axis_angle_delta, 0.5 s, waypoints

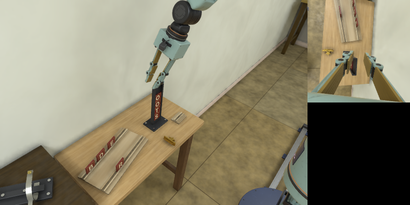R 796 289 1047, 24 24 -94, 97 -7 23, 38. Base. Camera 214 974 1679, 49 -58 -65, -74 -67 4

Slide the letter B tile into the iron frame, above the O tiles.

position: -0.7 18.7 -6.0; rotation: 0.75 0.35 0.55 16.0
base: 0.0 0.0 0.0
